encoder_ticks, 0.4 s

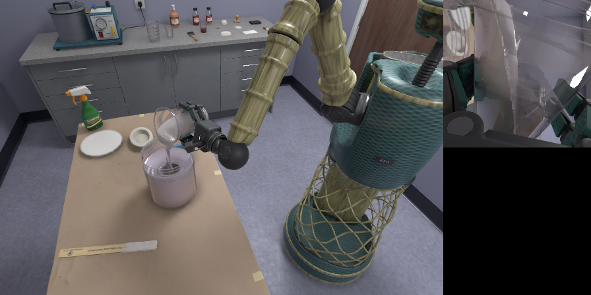R joints 155 17 -14 112 85 95 68, 566 -660 300, -33 -94 -3, -29 7 95, 97. Torso joints 573. Camera 1099 -239 787, -65 -34 -67, -47 88 1
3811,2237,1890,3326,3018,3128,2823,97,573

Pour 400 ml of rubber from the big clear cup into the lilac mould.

3808,2235,1889,3326,3017,3129,2817,93,573
